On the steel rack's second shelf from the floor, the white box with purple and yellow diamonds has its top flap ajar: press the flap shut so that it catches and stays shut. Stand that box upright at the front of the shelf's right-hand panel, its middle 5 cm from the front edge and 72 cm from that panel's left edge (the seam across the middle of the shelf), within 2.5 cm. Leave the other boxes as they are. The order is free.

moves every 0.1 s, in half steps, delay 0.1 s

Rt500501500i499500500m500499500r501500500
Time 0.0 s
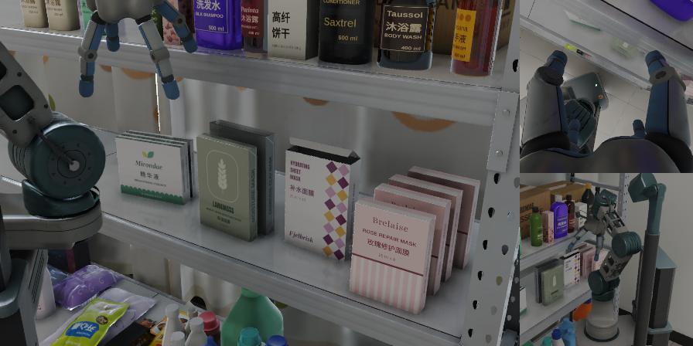C522 R453543470504594534563524426160t500407658i593500658m500593658r407500658e398515426

R500500494498502499500t500505500i495500500m500495500r505500500
R501500481496504499500
R502500464493506496500t500501500i498500500m500499500r502500500
R504502449488508493500t500507502i489500503m500489503r511500503
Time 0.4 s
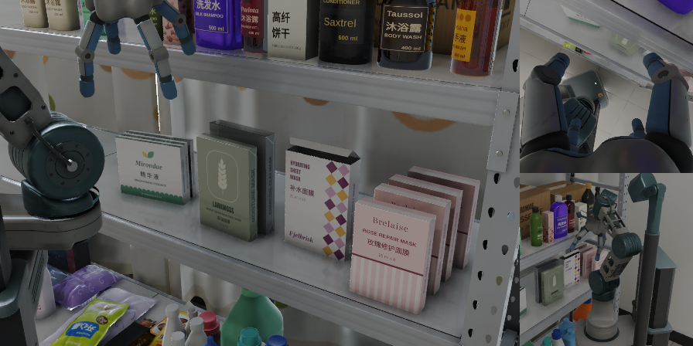C522 R453543467506595532562522424158t500411658i589500658m500589658r411500658e397515426

R506506440481510493500t500501500i499500500m500499500r501500500
R508512433477512492500t500506501i492500502m500492502r508500502
R514518432474510491500t500508502i487500503m500487503r513500503
R521524434474508491500t500498499i504500498m500503498r496500498
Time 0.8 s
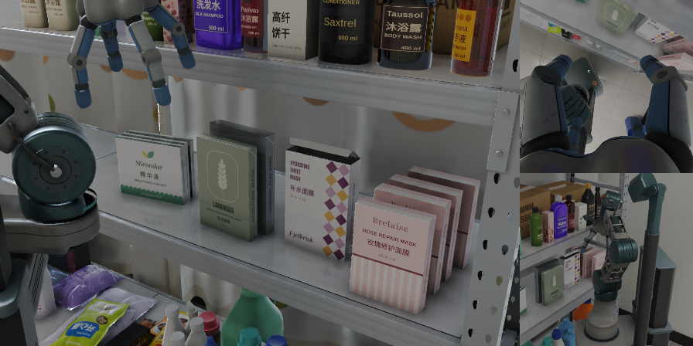C522 R455545454513598518556507418148t500416659i583500659m500583659r417500659e388518429

R534534438474502489500
R549544445476496488500
R559554460484490486500
R571562478492482486500
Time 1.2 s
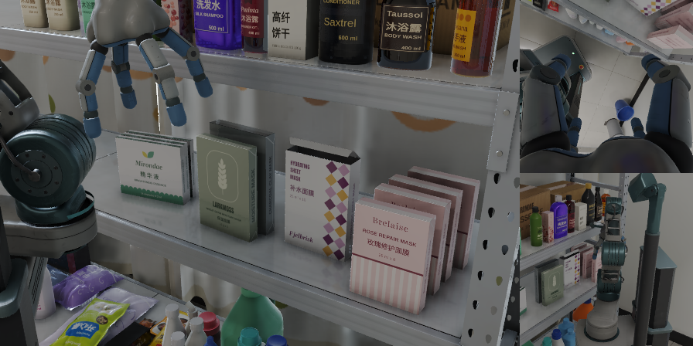C522 R463554441521598500556488418154t500413658i587500658m500587658r413500658e383519440

R577566493500478485500m500501500e521480448
R579568507506474486500
R575568522513474486500
R571568538517474485500
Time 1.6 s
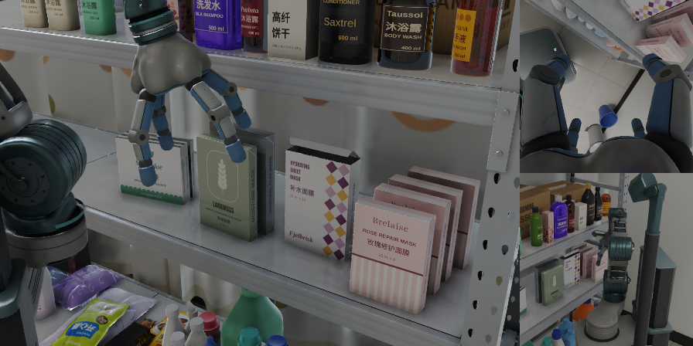C522 R480568440530595506567483428156t500413658i588500657m500588657r412500657e388515433

R568566547520474484500
R565564552522474483500
R564560557524476483500
R561556562526480482500
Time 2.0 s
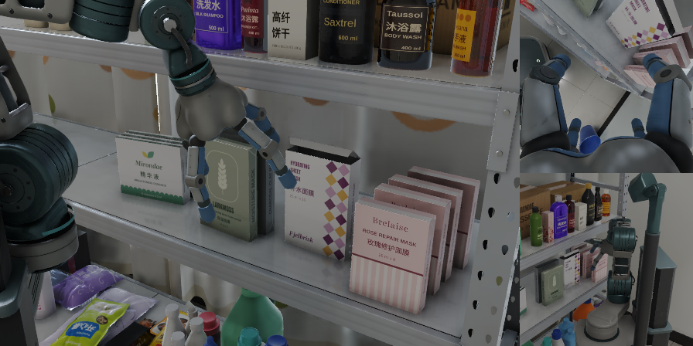C522 R494582450536590525578486439156t500413658i588500657m500588657r412500657e399509429

R556552565528482482500
R551546569531486483500
R546538568533490484500
R544528567534494486500
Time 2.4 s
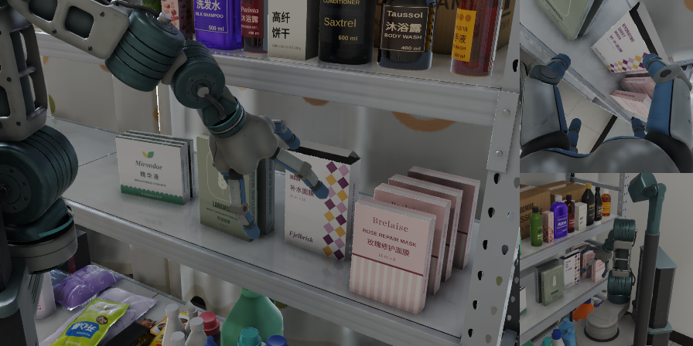C522 R506592465542578547583489445156t500413658i588500657m500588657r412500657e417506428

R538518560533498491500
R534510553531500493500
R525504538526502495500
R518502526518502497500
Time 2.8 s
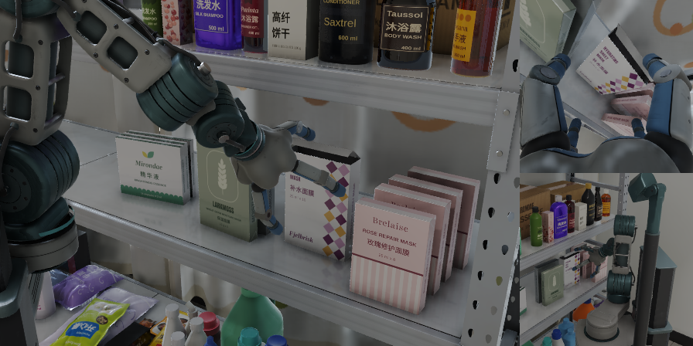C522 R514595477545562564583497444156t500413658i588500657m500588657r412500657e434507427

R509500516510500499500
hold
hold
R501502502
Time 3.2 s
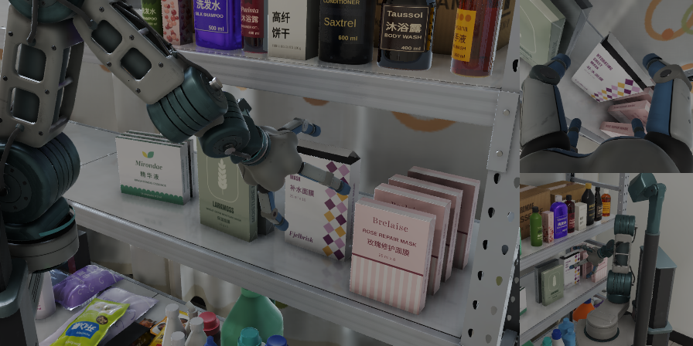C522 R516595480546557568583500444156t500413658i588500657m500588657r412500657e439509427

R506504515500502500500
R514506527
R517512531500502500500
R518518528
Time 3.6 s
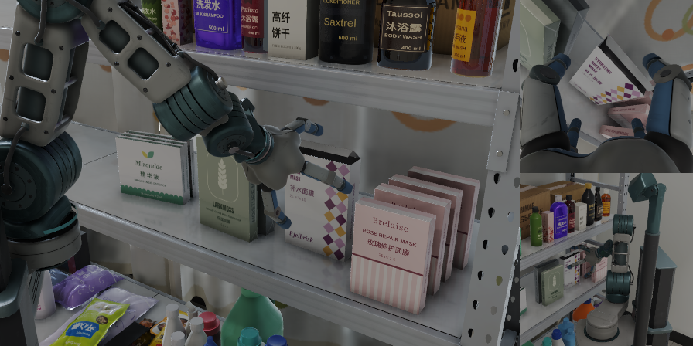C522 R518596484547557567582500443156t500413658i588500657m500588657r412500657e441509429

R512524520499502498500
R505530509
R501530502
R500528500
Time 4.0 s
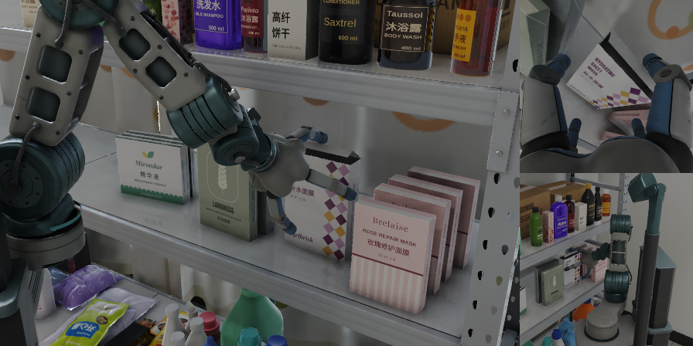C522 R520601487548557567581500442156t500413658i588500657m500588657r412500657e446511431

R500524500
R498520501
R500518500
R500516500
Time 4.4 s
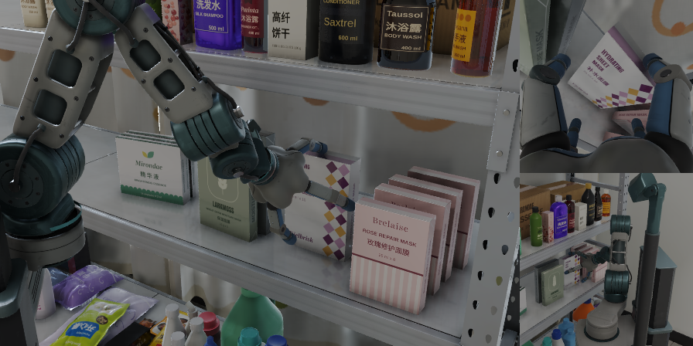C522 R520606487548557567581500442156t500413658i589500657m500588657r412500657e451513431

R500510500i497500501
R500502500i494500502
R501490502i492500503
R504480505i491500504
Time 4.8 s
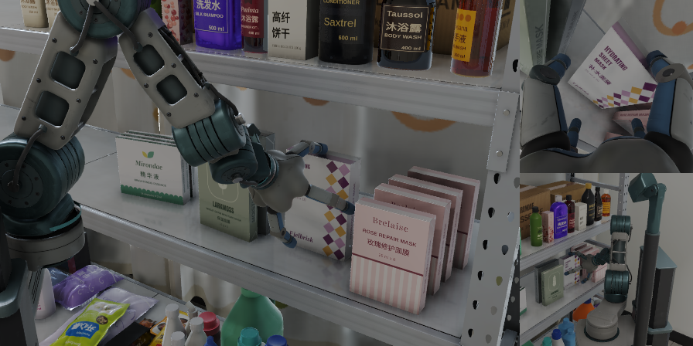C522 R520607487548557567581500442156t500413658i593500655m500588657r412500657e453514431

R508476512i492500503
R511478516i497500501
R517482522i502500499
R519484530
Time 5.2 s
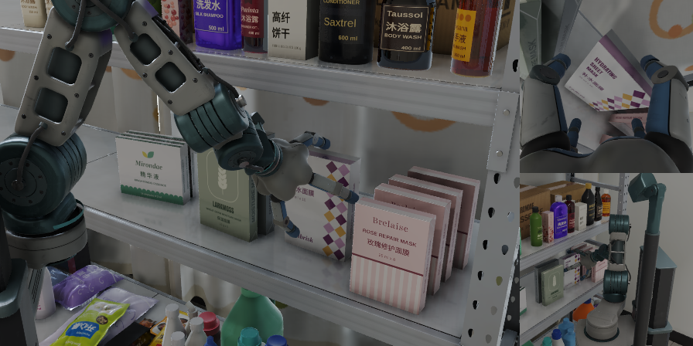C522 R522603490548557567581500442156t500413658i585500659m500588657r412500657e450512433

R522486533
R521486531
R520488526
R514492519
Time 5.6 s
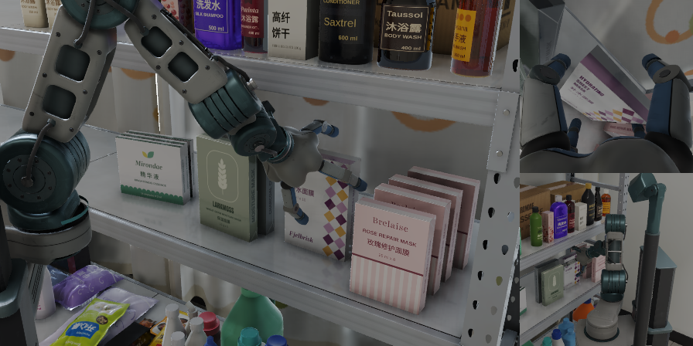C522 R526600496548557567582500442156t500413658i587500658m500588657r412500657e450512438

R507496510
hold
hold
hold
Rt500512500i488500500m500488500r513500500
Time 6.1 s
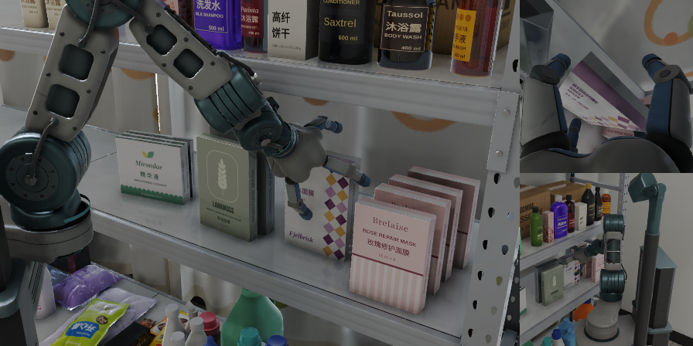C522 R528599498548557567581500442156t500413658i587500658m500588657r412500657e451512439

hold
Rt500511500i489500500m500488500r512500500
Rt500499500i499500500m500498500r502500500
Rt500502501i496500502m500494502r504500502
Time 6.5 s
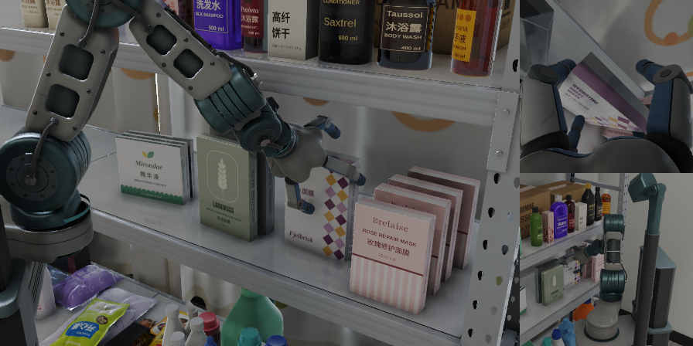C522 R528599498548557567581500442136t500423658i576500658m500578657r425500657e451512439

Rt500504501i494500502m500492502r506500502
R500494500t500508501i491500501m500490502r509500501e496500493
R500484500m500491501
R500482500m500491501
hold
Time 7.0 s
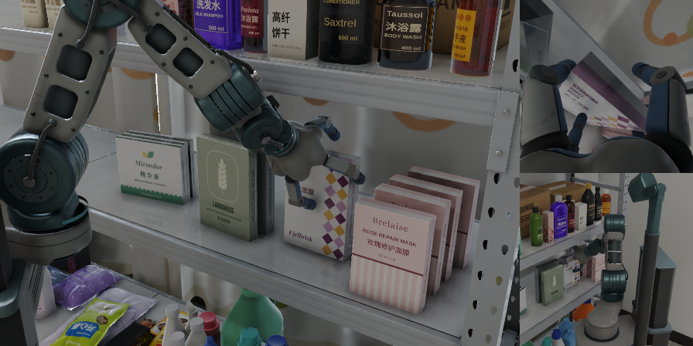C522 R528598498548557567581500442133t500424658i569500659m500576658r432500659e450512438

R500498500
hold
hold
R493498498
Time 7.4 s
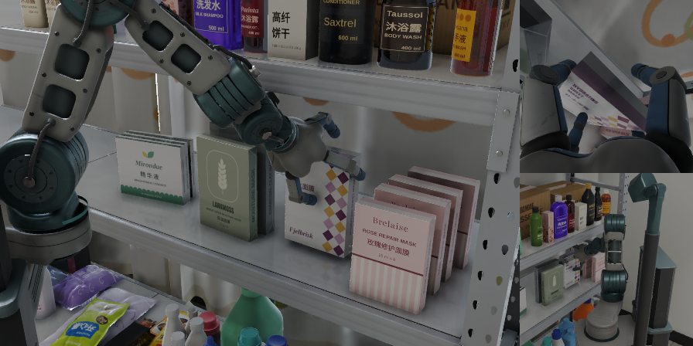C522 R528596498548557567581500442132t500424658i567500659m500576658r433500659e449512438

R488498493
R482498487500498500500
R476500482
R468500476500498500500
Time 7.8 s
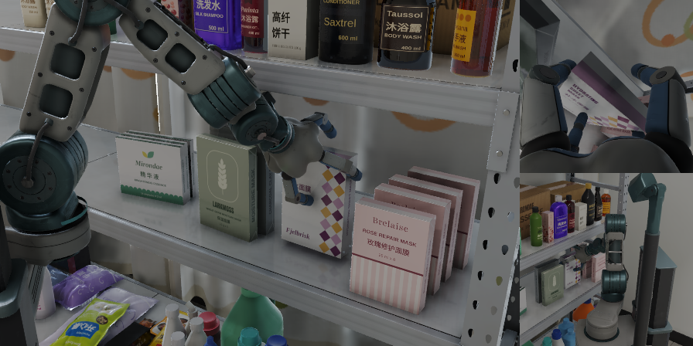C522 R526596497547557567582500442132t500424658i567500659m500576658r433500659e448511437

R463500471500498500500
R461500472500496500500
R463500471
R466502474
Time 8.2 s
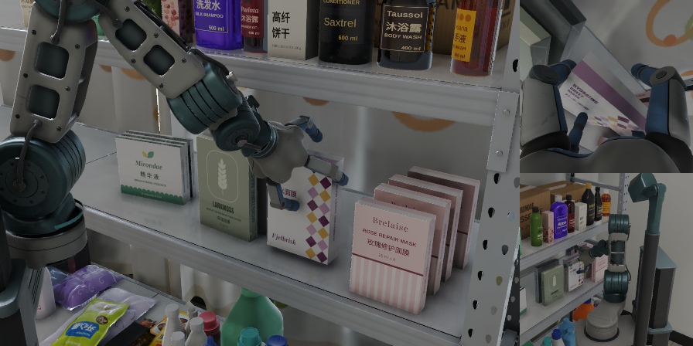C522 R518596491547557568583499444132t500424658i567500659m500576658r433500659e443509433

R471500479500498500500
R479504485
R487508489500498500500
R493512496
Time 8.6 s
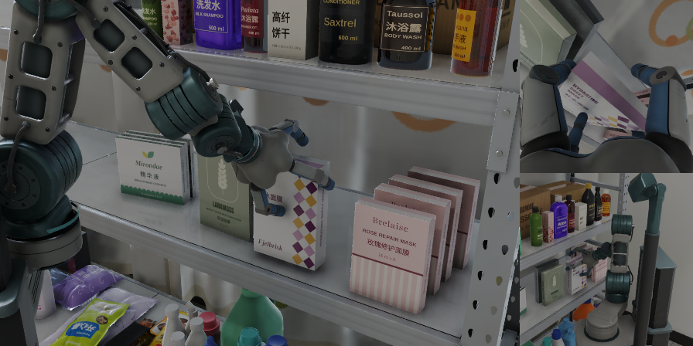C522 R512597486546557568583499445132t500424658i567500659m500576658r433500659e439508430

R498512499
hold
hold
hold
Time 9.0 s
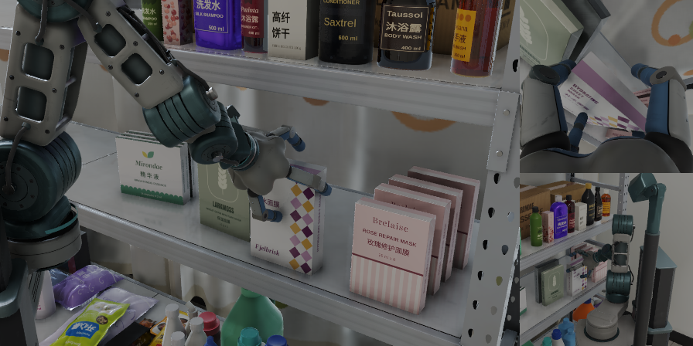C522 R511599486545557569584499445132t500424658i567500659m500576658r433500659e440509429

hold
R500502500t500503500m500496500
Rt500499500m500499500
Rt500498500i502500500m500502500r498500500
Rt500496500i505500500m500504500r495500500
Rt500490500i515500500m500511500r483500500
Rt500488500i517500499m500513500r482500499
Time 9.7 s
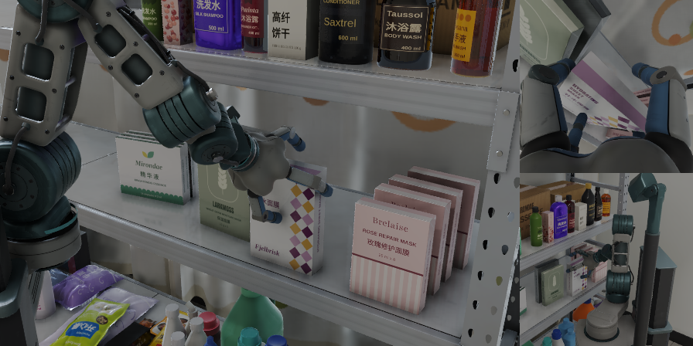C522 R511599486545557568584499445140t500421658i570500659m500580658r430500659e440509429

Rt500493500i514500499m500507500r485500499
Ri508500499m500501500
R496494493i504500499r496500499
R489486482i502500499
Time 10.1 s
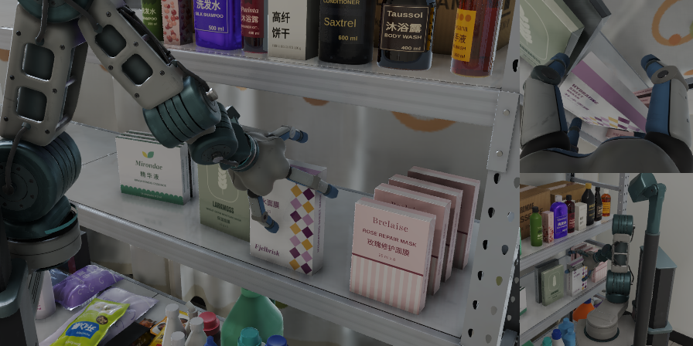C522 R511599486545557568584499445158t500412658i586500658m500588658r413500658e440509429

R479480469498500501500
R474478460
R469474451495500504500i501500500
R460470439490500509500e427490500
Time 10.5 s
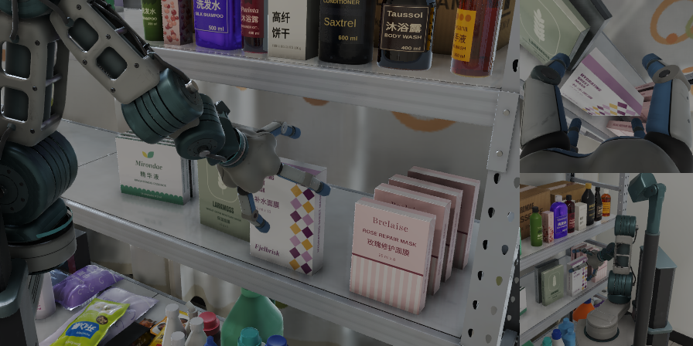C522 R506595478545558568584499445157t500412658i588500658m500588658r412500658e433507426

R454468432488500510500e425492515
R454470434488498510500e433498521
R463474442488498510500e452502520
R473482458491500507500e470502519
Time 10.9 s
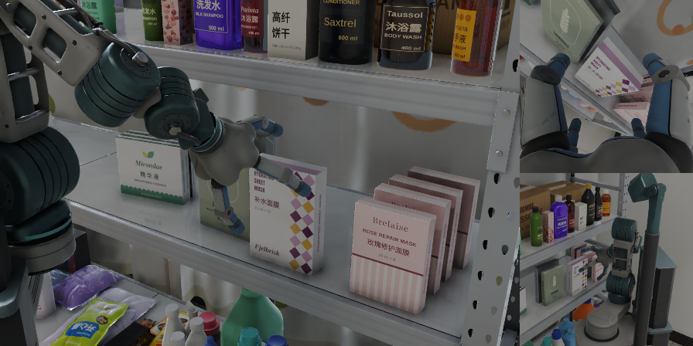C522 R497589464541566562584500445157t500412658i588500658m500588658r412500658e418506428

R485490477495500504500e487502514
hold
R499498498
hold
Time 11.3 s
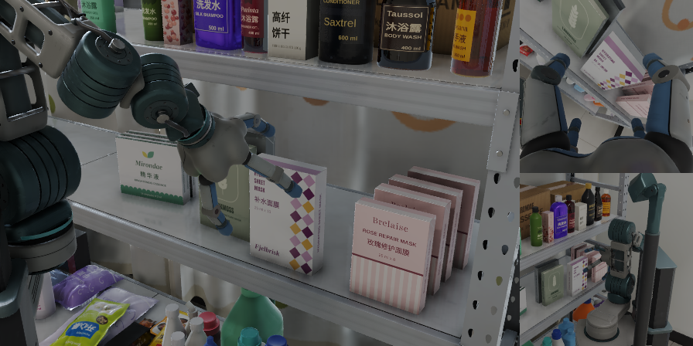C522 R494587460540569560584500445157t500412658i588500658m500588658r412500658e413506431

hold
hold
hold
hold
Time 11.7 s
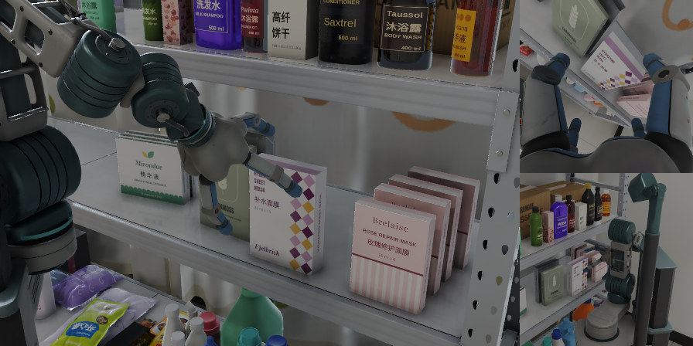C522 R494587460540569560584500445157t500412658i588500658m500588658r412500658e413506431

hold
hold
hold
hold
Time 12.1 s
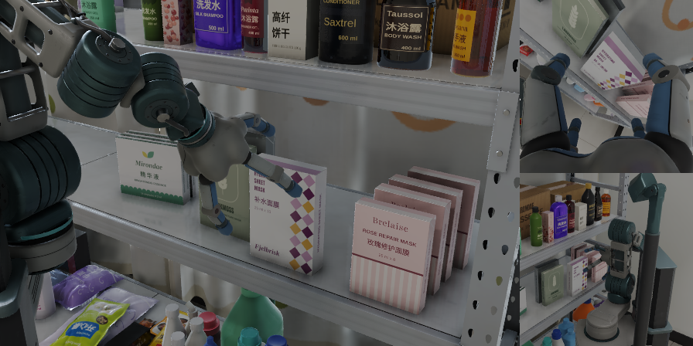C522 R494587460540569560584500445157t500412658i588500658m500588658r412500658e413506431

done
